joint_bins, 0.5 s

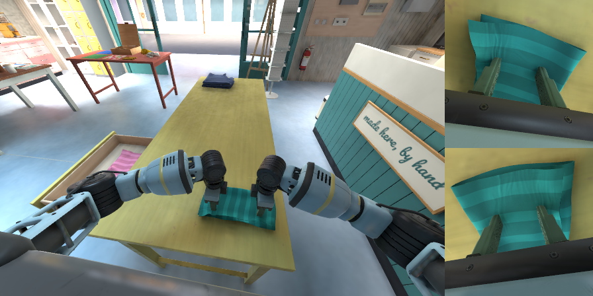R joints 79 24 -75 96 63 -94 -23, 455 -90 816, -4 0 -100, -100 0 4, 53. L joints 78 24 -75 97 62 -94 -22, 451 83 816, -3 0 -100, 100 1 -3, 52. Torso joints 449. Base. Head 9 43. Camera 170 12 1369, 72 11 -68, 15 -99 0

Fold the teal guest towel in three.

126 131 128 136 128 127 132 161 126 130 128 136 127 127 133 161 128 128 128 128 128 128
